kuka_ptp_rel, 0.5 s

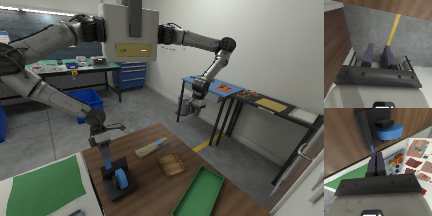R joints 70 49 -125 111 13 -47 6, 439 -251 135, 50 9 -86, 85 15 51, 1. L joints 83 56 -124 119 64 -59 -10, 379 280 209, 0 0 -100, -99 -14 0, 25. Torso joints 570. Base. Camera 938 -286 644, -75 45 -48, 47 88 8

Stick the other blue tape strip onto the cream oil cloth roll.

R: PTP_REL {A1 5.87, A2 -4.63, A3 0.87, A4 -7.21, A5 29.10, A6 2.51, A7 -19.37}
R: GRIP(0.0)
L: PTP_REL {A1 0.17, A2 0.05, A3 0.05, A4 0.12, A5 0.15, A6 -0.13, A7 -0.04}
SET_torso({t1 -1.4})
